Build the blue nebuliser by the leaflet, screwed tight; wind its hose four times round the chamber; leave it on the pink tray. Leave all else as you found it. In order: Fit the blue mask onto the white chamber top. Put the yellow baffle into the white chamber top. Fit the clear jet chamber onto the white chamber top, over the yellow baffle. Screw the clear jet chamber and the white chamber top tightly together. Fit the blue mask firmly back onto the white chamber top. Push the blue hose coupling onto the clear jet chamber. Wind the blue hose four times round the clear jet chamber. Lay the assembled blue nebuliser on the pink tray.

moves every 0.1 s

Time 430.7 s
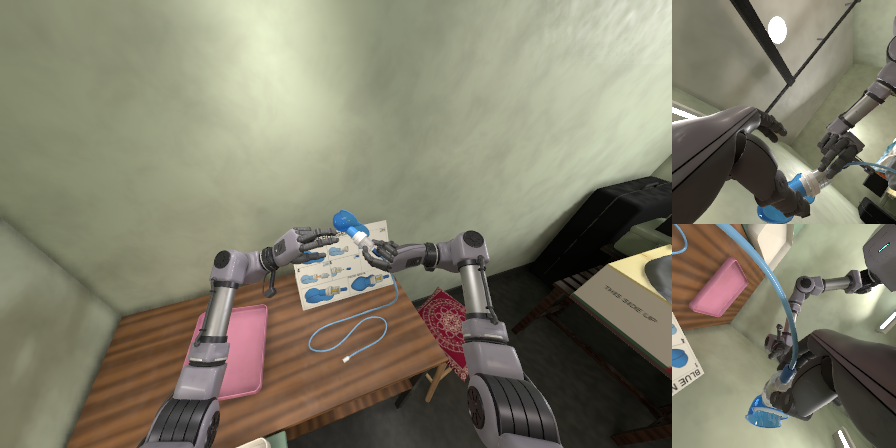C539 R527613364425499566434505425027t515529624i523572625m505571625r488543556l472540551e568611271 L495605356591520536470592524089t514505624i525401625m505401625r489460566l473462559e435633269 E506540

R500477500e500477500 L500477500e500477500
R500478500e500476500 L500478500e500477500
R500478500e500476500 L500478500e500477500
R500477500e500476500 L500477500e500477500
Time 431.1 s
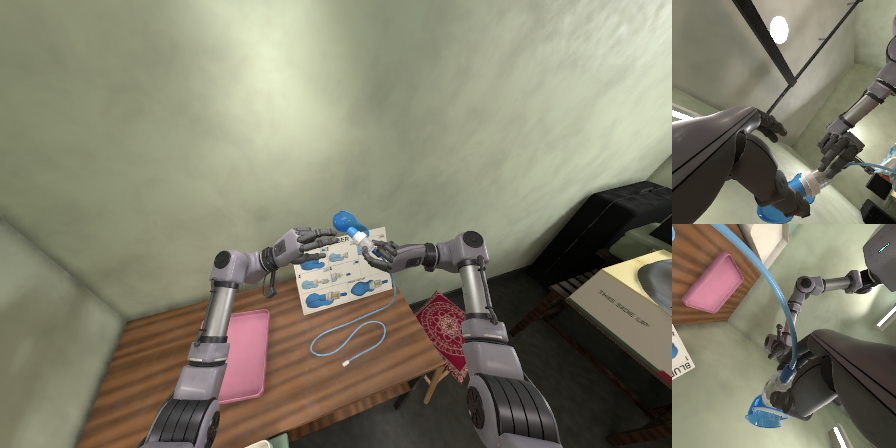C540 R525614364425499567433505426027t515529624i523572625m505571625r488543556l472540551e566613271 L494607356591520536470592525089t514505624i525401625m505401625r489460566l473462559e433634269 E506540

R500476500e500476500 L500476500e500476500
R500477500t506541479i498476492e500476500 L500477500e500476501
R500476500e500476500 L500476500e500476501
R500477500e500477500 L500477500e500477500
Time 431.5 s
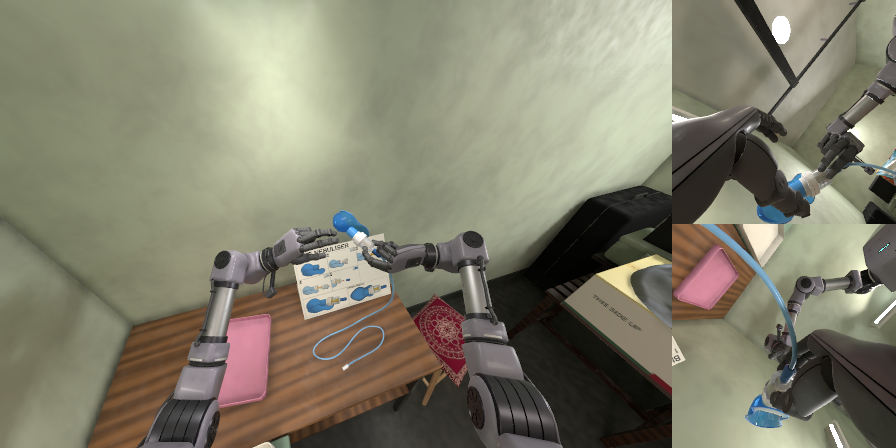C539 R524612368426499567433505426027t515529624i523572625m505571625r488543556l472540551e565610275 L493604360591520536470592525089t514505624i525401625m505401625r489460566l473462559e432632274 E506540

R500477500e500477500 L500477500e500477501
R500476500e500477500 L500477500e500477501
R500476500e500476500 L500477500e500476500
R500477500e500476500 L500476500e500477500
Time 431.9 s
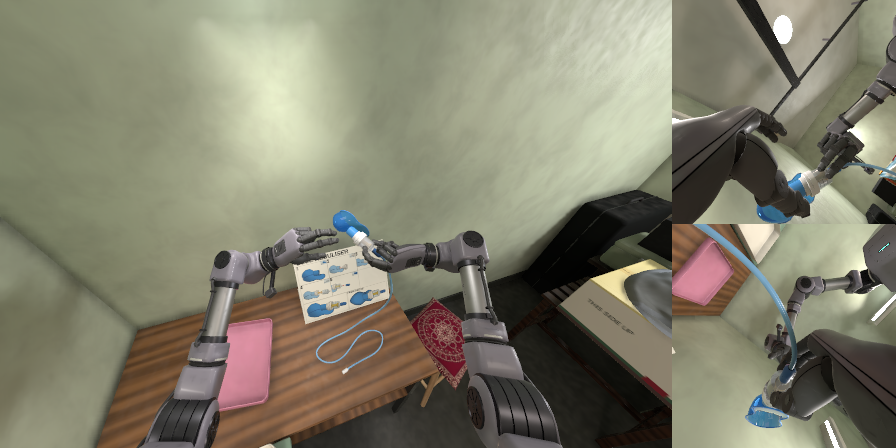C540 R527613366426499567433505426027t515529624i523572625m505571625r488543556l472540551e568611273 L496605358591520536470592525089t514505624i525401625m505401625r489460566l473462559e435633271 E506540

R500478500e500476500 L500477500e500476500
R500480500e500476500 L500480500e500477500
R500485500e500479500 L500485500e500480500
R500491500e500487500 L500492500e500488500
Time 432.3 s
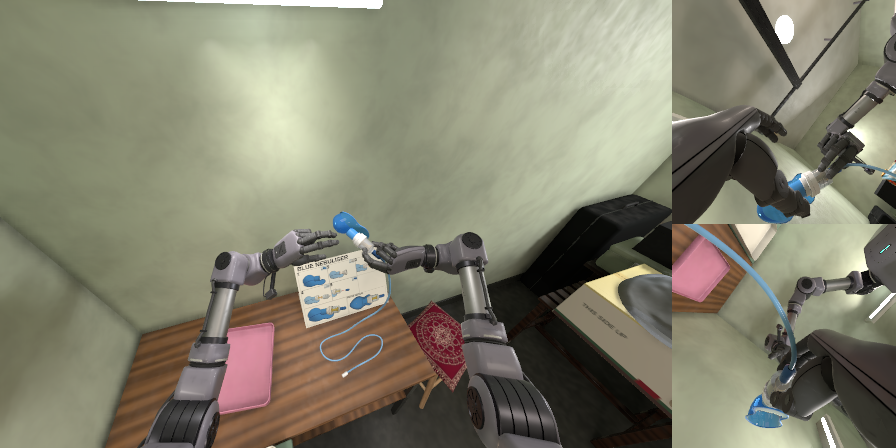C540 R525617359426499567433505426027t515529624i523572625m505571625r488543556l472540551e565613266 L494609351591520535470592525089t514505624i525401625m505401625r489460566l473462559e432634265 E506540

L500496500
R500498500
hold
hold
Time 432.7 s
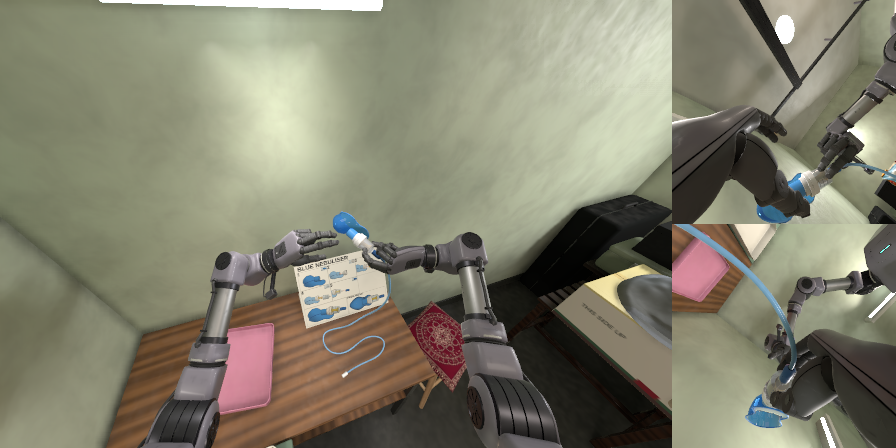C540 R526616358425499567433505426027t515529624i523572625m505571625r488543556l472540551e567612265 L495609350591520536470592525089t514505624i525401625m505401625r489460566l473462559e434634263 E506540

hold
hold
R497497503493501495500 L505515497488503503500
R494495505485501491500 L509531494477505506500t501504500i500496500m500496500
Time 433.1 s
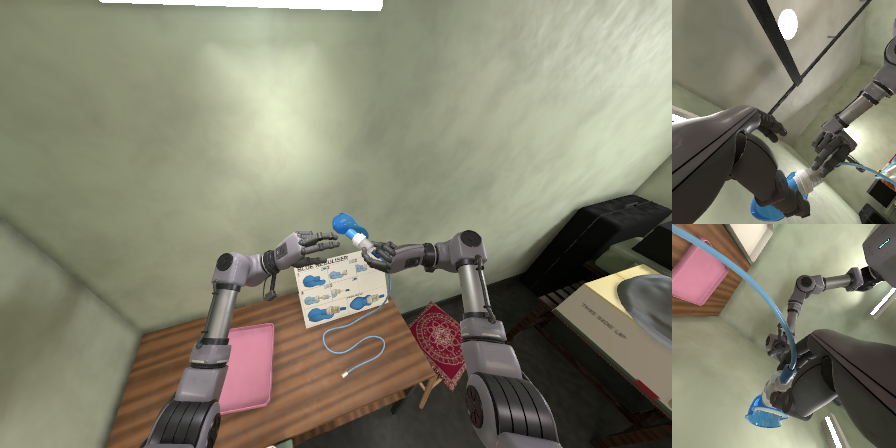C540 R526616359426506567433503426027t515529624i523572625m505571625r488543556l472540551e567611266 L496613349591526531468593515090t514506624i525401625m505401625r489460566l473462559e435634263 E506540

R493492507481502489500 L511539492472505507500t501507499i501494499m500493500
R494492506481504489500 L510538493472504506500i501495499
R496490506481505488500 L509537492471503506500m500496500
R496489505481506488500 L508537492470502506500
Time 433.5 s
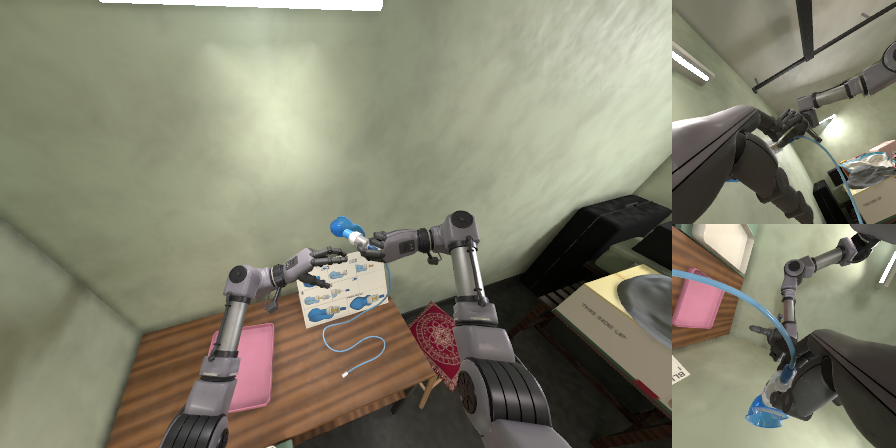C540 R524614361433536565429494430027t515529624i523572625m505571625r488543556l472540551e563604269 L500629345589543512460589479096t515512623i526394624m505394625r489460566l473462559e438639258 E506540

R498487505482508488500 L507535492470501506500
R498488504483509489500 L506534491471499505500
R500486504483510489500 L506533490471498505500
R501485504483511490500 L506533491471497505500
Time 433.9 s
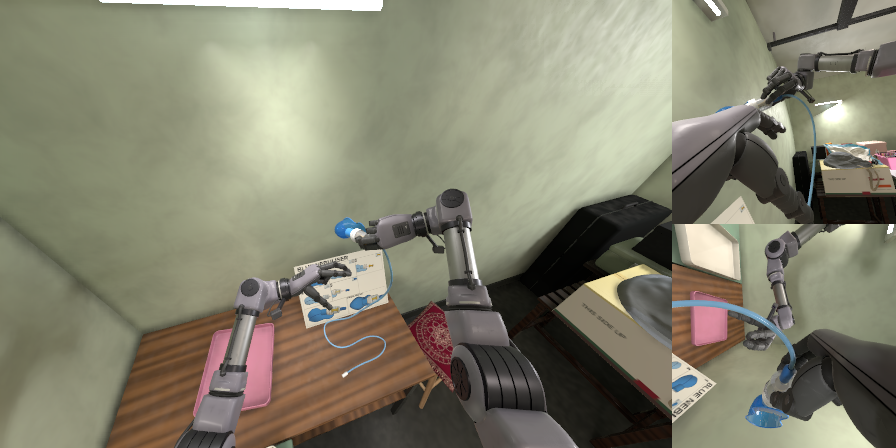C540 R524610363449561561419490442027t515529624i523572625m505571625r488543556l472540551e558597272 L503644341586550493454570445096t515512623i526394624m505394625r489460566l473462559e442643253 E506540

R501483503484513490500 L505531492471497504500
R501482502485513490500 L504531491471495504500
R501479501485514490500 L503530491471494504500
R503478501486516491500 L503529491471493504500
